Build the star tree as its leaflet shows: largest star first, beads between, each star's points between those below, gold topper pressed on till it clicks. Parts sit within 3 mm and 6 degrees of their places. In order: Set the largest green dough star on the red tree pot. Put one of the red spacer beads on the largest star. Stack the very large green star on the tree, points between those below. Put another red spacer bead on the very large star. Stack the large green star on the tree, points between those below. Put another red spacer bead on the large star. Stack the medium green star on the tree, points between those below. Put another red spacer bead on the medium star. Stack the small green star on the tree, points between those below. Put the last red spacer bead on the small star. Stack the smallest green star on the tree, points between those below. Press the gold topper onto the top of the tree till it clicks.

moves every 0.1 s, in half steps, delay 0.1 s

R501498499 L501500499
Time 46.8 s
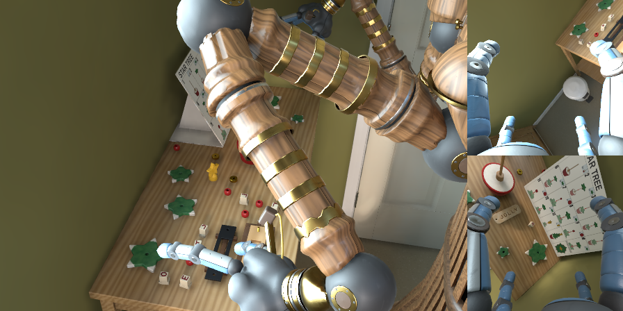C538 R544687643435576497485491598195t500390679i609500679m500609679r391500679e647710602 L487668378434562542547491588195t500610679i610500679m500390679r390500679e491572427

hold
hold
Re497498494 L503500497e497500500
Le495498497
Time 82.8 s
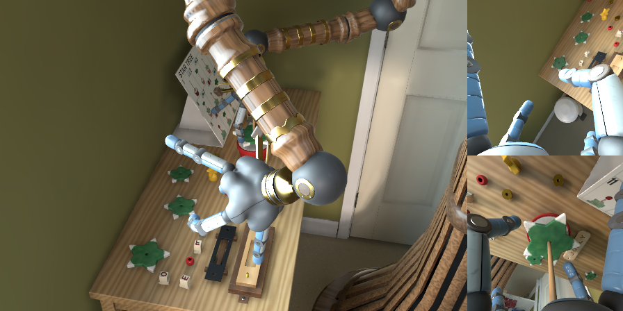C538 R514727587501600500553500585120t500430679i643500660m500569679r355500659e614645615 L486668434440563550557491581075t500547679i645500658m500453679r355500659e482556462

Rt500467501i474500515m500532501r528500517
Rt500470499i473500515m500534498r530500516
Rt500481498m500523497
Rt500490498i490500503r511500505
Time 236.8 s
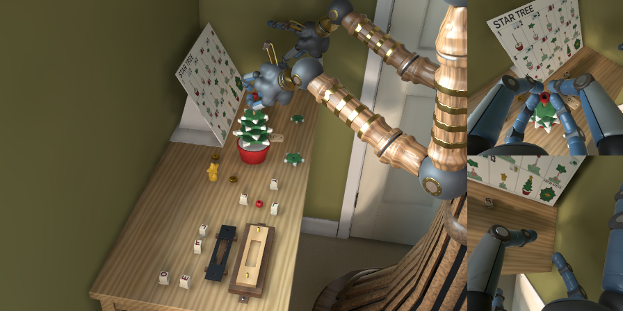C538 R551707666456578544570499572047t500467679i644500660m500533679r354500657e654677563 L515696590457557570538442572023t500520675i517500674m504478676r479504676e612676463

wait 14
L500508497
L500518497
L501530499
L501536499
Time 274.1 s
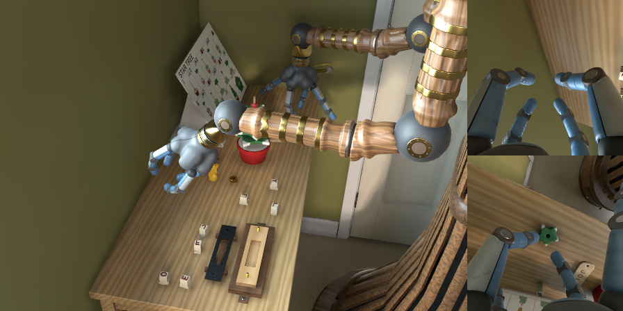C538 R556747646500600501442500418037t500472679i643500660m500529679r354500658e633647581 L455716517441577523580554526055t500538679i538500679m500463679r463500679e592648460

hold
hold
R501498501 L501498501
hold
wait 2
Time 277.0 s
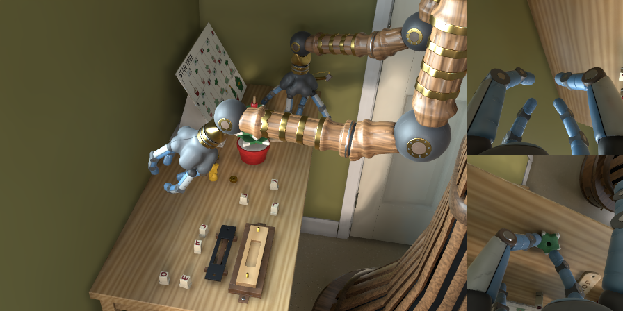C538 R557755646500600500443500418028t500477678i637500665m500524678r364500666e629646582 L455716517441577523580554526055t500538679i538500679m500463679r463500679e592648460

R503500497
R503492497
R501482499
R501474499t500502499i499500501
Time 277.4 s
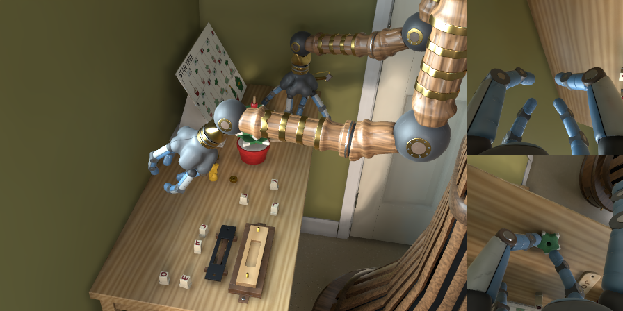C538 R557754646500600500443500418028t500476678i636500666m500524678r365500666e630646582 L454716517441577523580554526055t500538679i538500679m500463679r463500679e592648460

R501474499
R501476499
R501484499
Ri501500499
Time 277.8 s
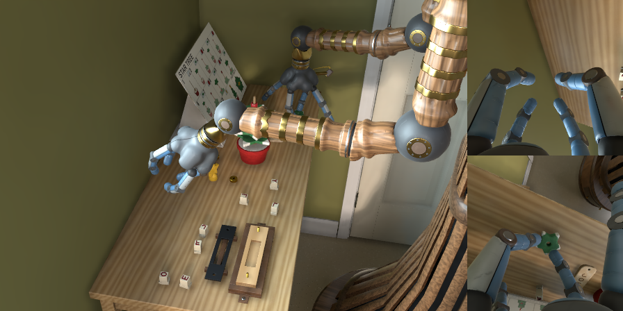C538 R557749646500600500443500418028t500476678i635500666m500524678r365500666e632646581 L455716517441577523580554526055t500538679i538500679m500463679r463500679e592648460

hold
hold
R501486499i499500500
R501468499500498500500
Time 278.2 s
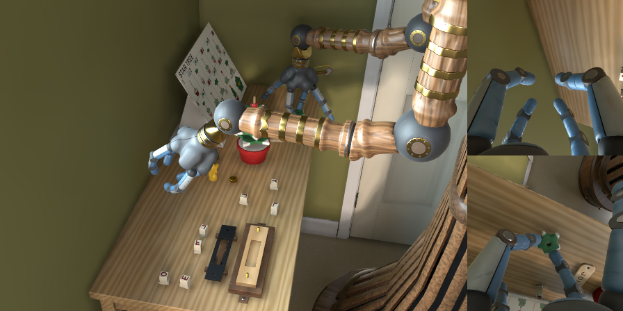C538 R557749646500600500443500418028t500476678i636500666m500524678r365500666e632646581 L455716517441577523580554526055t500538679i538500679m500463679r463500679e592648460

R499444493500496500500
R494424487500492500500
R484412479500490500500
R478408469500488500500
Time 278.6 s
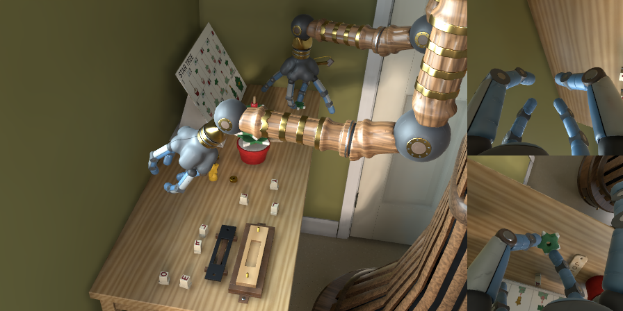C538 R555735644500600500446500416028t500477678i634500666m500524678r365500666e636647579 L455716517441577523580554526055t500538679i538500679m500463679r463500679e592648460

R471410462499488499500
R466414456499488499500
R459420448499488499500
R456426442499488499500
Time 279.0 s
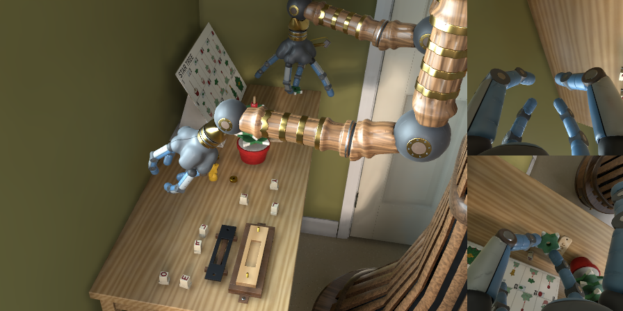C538 R550718637500600501453500412028t500477678i635500666m500524678r365500666e636647578 L455716517441577523580554526055t500538679i538500679m500463679r463500679e592648460

R454432439497488500500
R451436437497486500500
R448442434500486500500
R446446431500488500500
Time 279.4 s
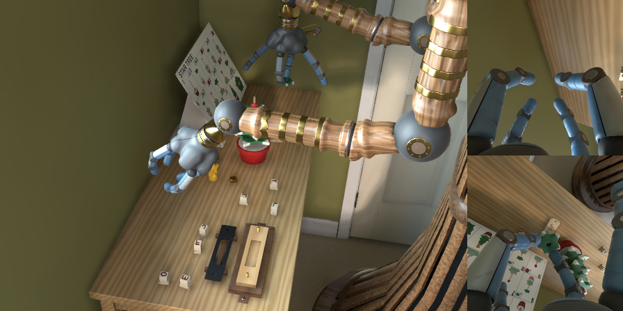C538 R540703624500600500462500408027t500477678i635500666m500524678r365500666e632647577 L455716517441577523580554526055t500538679i538500679m500463679r463500679e592648460

R443452428499488499500
R444458426499488499500
R443464425499488501500
R442470423499488501500
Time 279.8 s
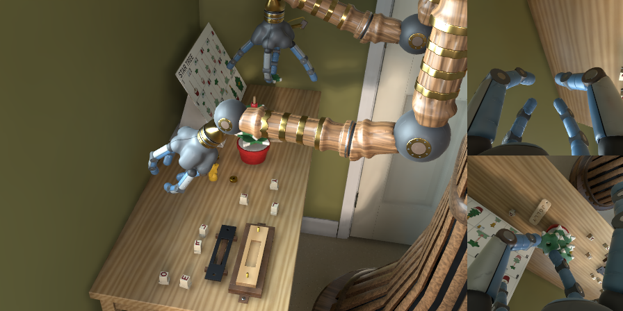C538 R526691606500600501471501404027t500477678i635500666m500524678r365500666e622645577 L455716517441577523580554526055t500538679i538500679m500463679r463500679e592648460

R446484428497488500500
R450498435499490501500
R467510454
R486516478
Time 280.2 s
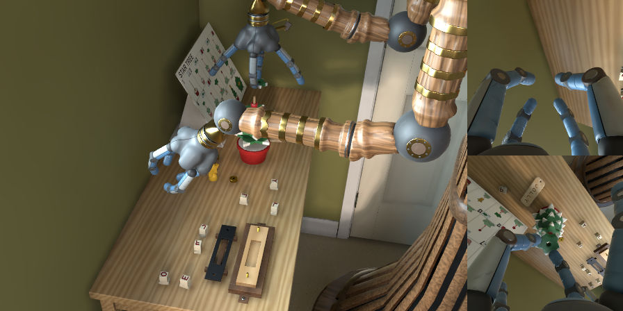C538 R514689591500600501479501402027t500477678i635500666m500524678r365500666e614643576 L455716517441577523580554526055t500538679i538500679m500463679r463500679e592648460

R497512494
hold
hold
Rm499498499
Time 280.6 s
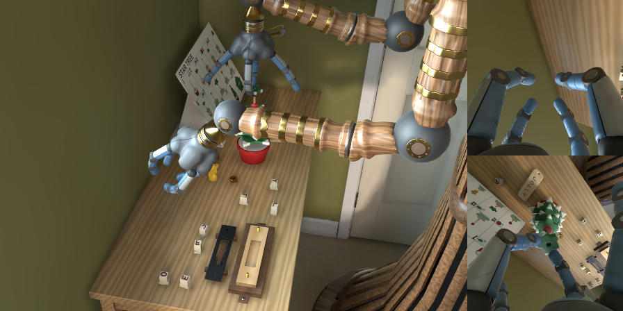C538 R512691590500600500479500402027t500477678i635500666m500524678r365500666e614643576 L455716517441577523580554526055t500538679i538500679m500463679r463500679e592648460

hold
hold
Rm500498499
R506498500
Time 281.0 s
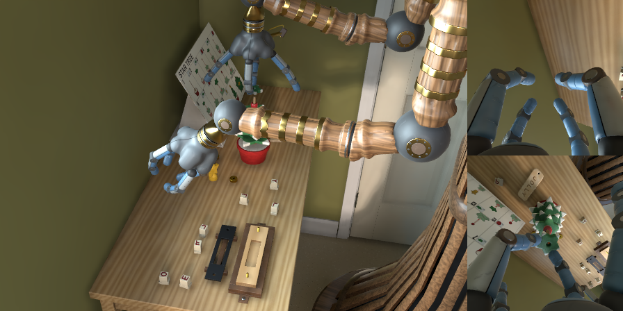C538 R512691590500600500479500402027t500477678i635500666m499524678r365500666e614643576 L455716517441577523580554526055t500538679i538500679m500463679r463500679e592648460

hold
hold
hold
R500512500500498500500
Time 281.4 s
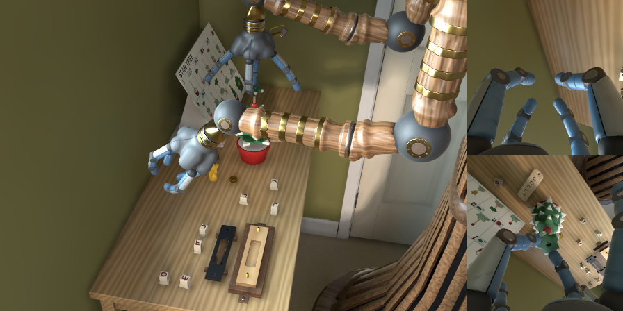C538 R513691590499600500479500402027t500477678i635500666m499524678r365500666e614643576 L455716517441577523580554526055t500538679i538500679m500463679r463500679e592648460

R500522500
R503524500
R503518500500500500500
R503514500
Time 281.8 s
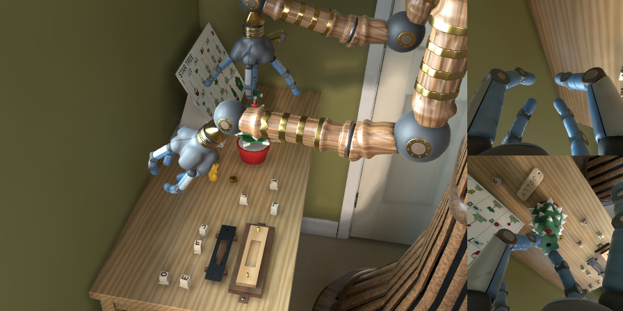C538 R512696590500600500480500402027t500477678i635500666m499524678r365500666e615643576 L455716517441577523580554526055t500538679i538500679m500463679r463500679e592648460

R503510500
Rm501498499
hold
hold
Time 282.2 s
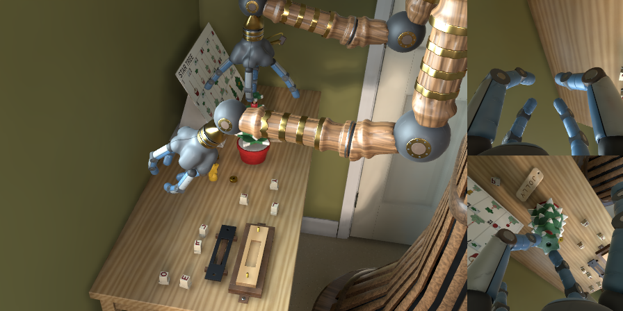C538 R513698590500600500480500402027t500477678i635500666m500523678r365500666e615643576 L455716517441577523580554526055t500538679i538500679m500463679r463500679e592648460

R503500500m500498500
hold
R504504499
R504506499
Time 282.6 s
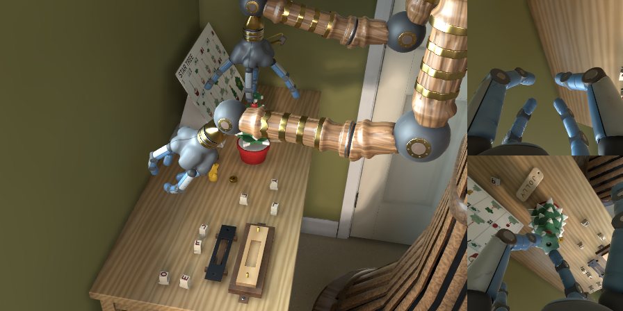C538 R513698590500600500480500402027t500477678i635500666m500523679r365500666e615643576 L455716517441577523580554526055t500538679i538500679m500463679r463500679e592648460

hold
hold
Rm499498499
hold
R503500500
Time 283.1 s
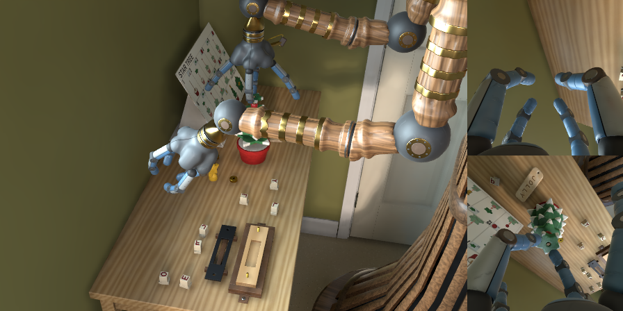C538 R513699590500600500480500402027t500477678i635500666m500523679r365500666e615643575 L455716517441577523580554526055t500538679i538500679m500463679r463500679e592648460

R503506500
R503510500m500498499
R503512500
R503512500
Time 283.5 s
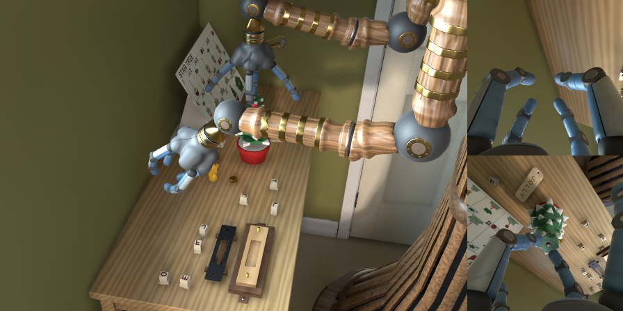C538 R513701590500600500480500402027t500477678i635500666m500523679r365500666e616643575 L455716517441577523580554526055t500538679i538500679m500463679r463500679e592648460

hold
hold
hold
Rt500501500m500499500
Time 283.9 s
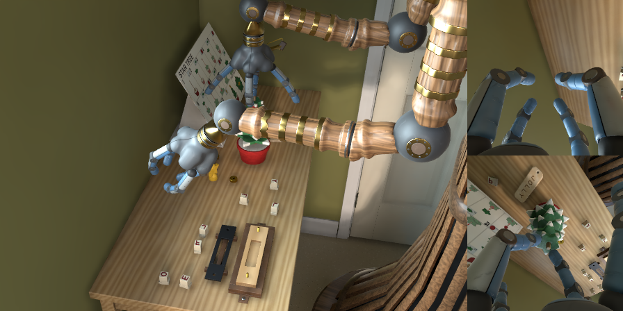C538 R513702590500600500480500402027t500477678i635500666m500523679r365500666e616644575 L455716517441577523580554526055t500538679i538500679m500463679r463500679e592648460

Rt500501500m500500501
Rt500499500m500501500
Rt500498500m500502500
Rt500497500m500503499
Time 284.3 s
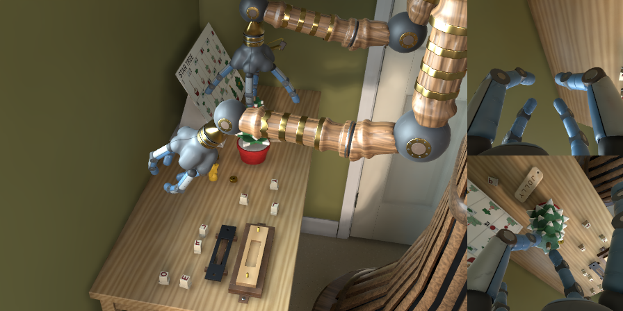C538 R513702590500600500480500402028t500476678i635500666m500524679r365500666e616644575 L455716517441577523580554526055t500538679i538500679m500463679r463500679e592648460

Rt500497500i501500500m500504500r499500500
Ri506500496r494500496
Rt500498500i508500494r492500494
Ri508500494m500501500r493500494
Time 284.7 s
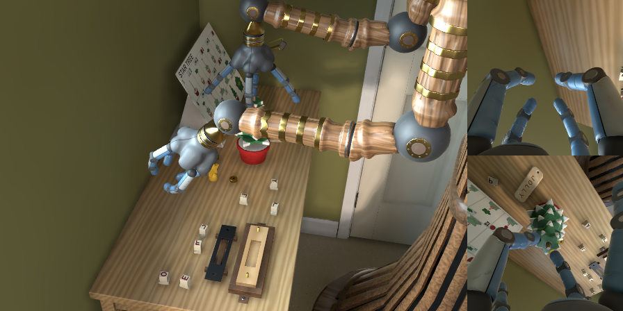C538 R513702590500600500480500402035t500473678i637500665m500527679r363500665e616644575 L455716517441577523580554526055t500538679i538500679m500463679r463500679e592648460

Ri506500495
Rr497500497
Rr498500498
Ri501500499r498500498
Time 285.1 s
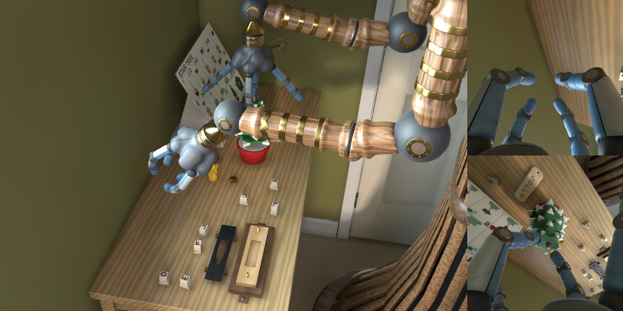C538 R513702590500600500480500402037t500472678i645500658m500528679r355500659e616644575 L455716517441577523580554526055t500538679i538500679m500463679r463500679e592648460

R503492500t500494500m500506500 L504492502
R503476500t500489500m500512500 L507482507499500499500
R507456507 L516474523499496493500
R517436522503500503500m500507500 L530474548498490483500
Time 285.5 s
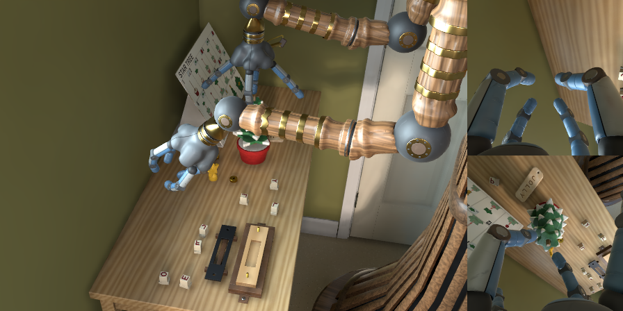C538 R513698590500600500480500402052t500464678i646500658m500535679r354500657e616643575 L455714518442578523581553526055t500538679i538500679m500463679r463500679e592648460

R530438545507502507500 L540482569494486476500
R549458572512504511500 L545492580493484471500
R560478588516504515500 L548506583493482468500
R564488593518504517500 L548516583493482468500
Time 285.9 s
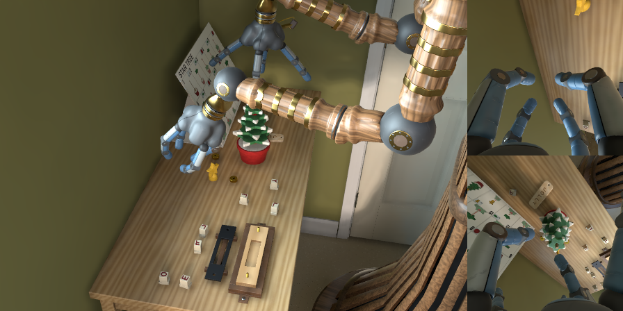C538 R522687604491599508478506403059t500461678i646500658m500540679r354500657e626646576 L466712535457589513586536535055t500538679i538500679m500463679r463500679e584647469

R563494591518506517500 L548526580493484468500
R563500591519506518500 L545534577495484467500
R563504591519504518500 L541542573495482467500
R562506590519504518500 L538550566495482470500
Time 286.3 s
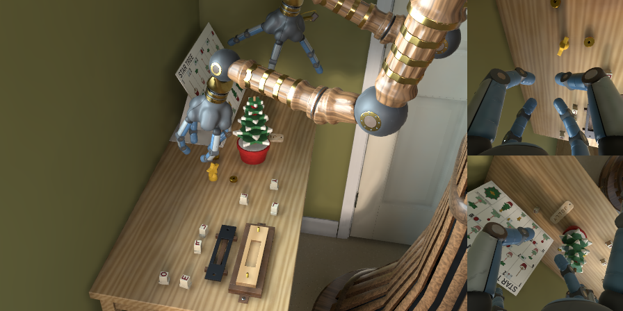C538 R535686625478595521473515405059t500461678i646500658m500540679r354500657e643648573 L476721552478597505587517546055t500538679i538500679m500463679r463500679e573644483

R562510590519506518500 L532558557495484470500
R562514590519506518500 L526564544496486471500e444466575
R562518587517506519500e567494485 L516558526498490477500
R561524585517506519500 L511542512501494489500
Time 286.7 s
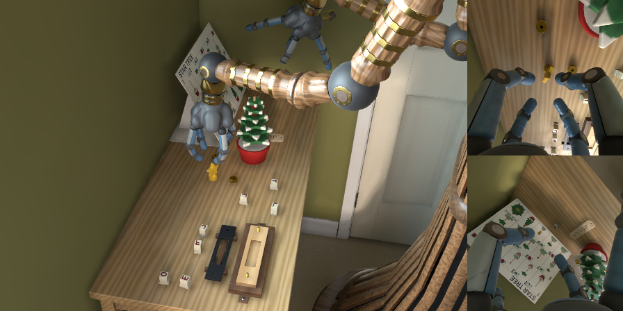C538 R547689646467588533467522408059t500461678i646500658m500540679r354500657e658647569 L482735562498600499584502555055t500538679i538500679m500463679r463500679e561637498

R559532581519504518500 L503522500
R556542574518504517500 L503508497501500499500
R541542555513504515500 L500498497
R522538531
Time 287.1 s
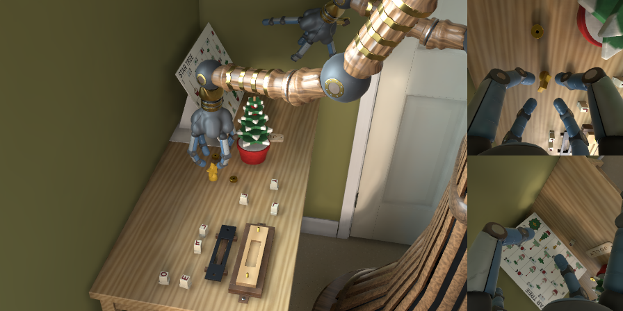C538 R558697662458580543462528412059t500461678i646500658m500540679r354500657e668645566 L483738563500600500583500556055t500538679i538500679m500463679r463500679e559636499

R509526510
R501510501
hold
R502498496503500500500
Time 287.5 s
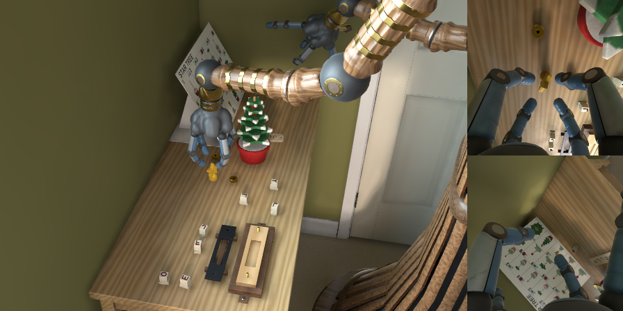C538 R558701664457579544461528412059t500461678i646500658m500540679r354500657e669645566 L482738563500600500583500556055t500538679i538500679m500463679r463500679e559636499

hold
hold
hold
hold
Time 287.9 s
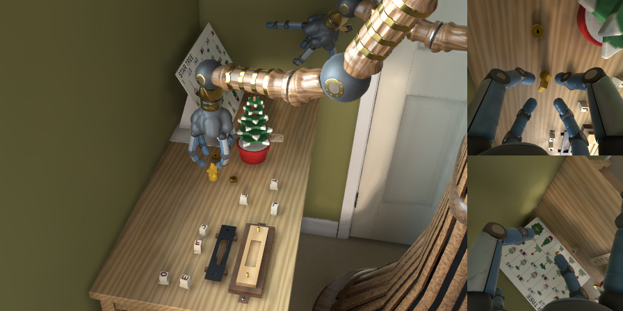C538 R559701664457578545461529413059t500461678i646500658m500540679r354500657e669645566 L482738563500600500583500556055t500538679i538500679m500463679r463500679e559636499

R499498496 L500498497
R499498496
L502498496
hold
hold
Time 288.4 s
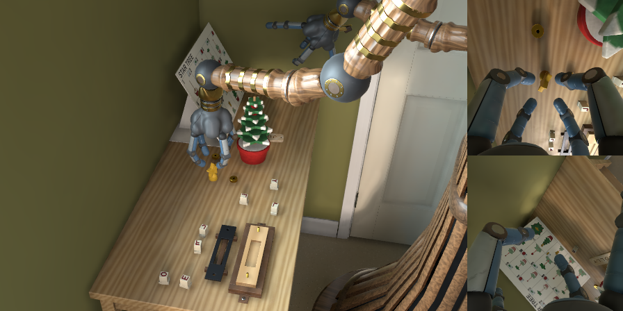C538 R558701664457578545461529413059t500461678i646500658m500540679r354500657e669645566 L482738562500600500583500556055t500538679i538500679m500463679r463500679e560636499

L500498497501496501500
L500498497501492501500
L500498497500484500500
L500498497500478500500
L500498497500476500500
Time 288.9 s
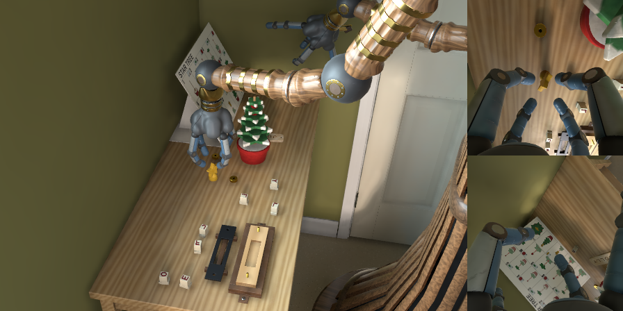C538 R558701664457578545461529413059t500461678i646500658m500540679r354500657e669645566 L482738562500600500578500563055t500538679i538500679m500463679r463500679e560636499

L500498497500476500500
L500498497500480500500
L500498497500488500500
hold
